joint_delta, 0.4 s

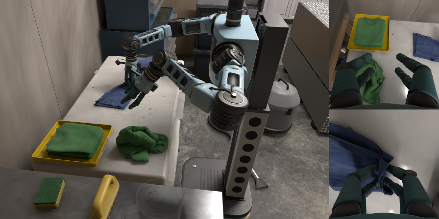R joints 72 30 -81 80 -102 84 -35, 530 -119 17, 0 8 -100, -10 -99 -7, 2, tips 18 -14 129, 19 4 129, -19 4 129, -19 -13 130. L joints 126 93 -119 144 -117 72 -31, 437 293 190, 63 1 -78, 5 -100 3, 50, tips 18 33 131, 19 -33 131, -19 -33 131, -19 33 131. Torso joints 695. Base. Camera 193 1132 764, 10 -80 -59, -99 -13 1

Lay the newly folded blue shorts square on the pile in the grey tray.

R507499502504504510505499t500524487i500466472m500465472r500537474 L500500500500500500500501t500500500i500499500m500500500r500500500 B500500500
